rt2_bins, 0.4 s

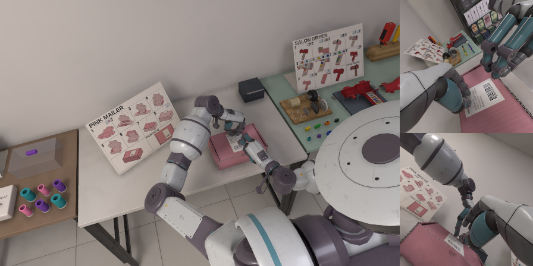R 598 17 999, 82 11 -57, 54 19 82, 19, tips 22 38 153, 30 77 154, 6 77 154. L 714 16 963, -1 0 -100, -4 100 0, 5, tips 21 -46 152, 30 -71 154, 6 -72 154. Base. Camera -107 327 2029, 63 -11 -77, -29 -95 -11

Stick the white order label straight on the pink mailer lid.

0 127 61 146 136 165 131 213 128 128 128 128 128 128 128 128 128 102 128 129 128 128 128 225 128 131 129 128 127 128 128 127 128 128 128 128
